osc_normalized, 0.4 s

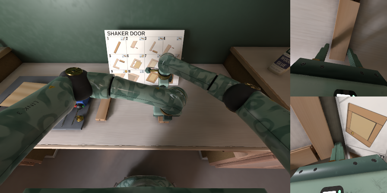R 630 -95 776, 21 0 -98, 98 -2 21, 0. L 434 -90 782, 25 0 -97, -2 -100 0, 59. Base. Head 0 53. Camera 181 0 1270, 60 0 -80, 0 -100 0

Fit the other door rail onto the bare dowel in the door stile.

[0.000, 0.000, 0.000, 0.000, 0.000, 0.000, 1.00, -0.284, -0.007, 0.001, 0.000, 0.000, 0.000, -0.08, 0.000, 0.000, 0.000, 0.000, 0.000]
